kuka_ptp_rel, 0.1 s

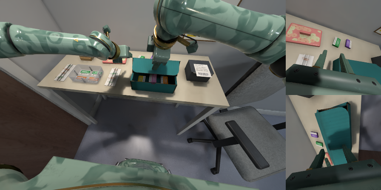R joints 109 17 -79 104 107 -111 28, 553 0 185, 44 13 -89, -90 -2 -44, 56. L joints 117 43 -111 110 58 -58 -74, 660 158 123, 75 -19 -63, -9 -98 19, 41. Torso joints 194. Base. Camera 203 9 434, 56 7 -83, 12 -99 0

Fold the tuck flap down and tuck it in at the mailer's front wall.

R: PTP_REL {A1 0.03, A2 -0.06, A3 -0.02, A4 -0.03, A5 0.01, A6 -0.02, A7 0.03}
L: PTP_REL {A1 0.61, A2 -4.16, A3 -0.40, A4 -7.09, A5 13.81, A6 1.38, A7 -11.43}
L: GRIP(48.0)
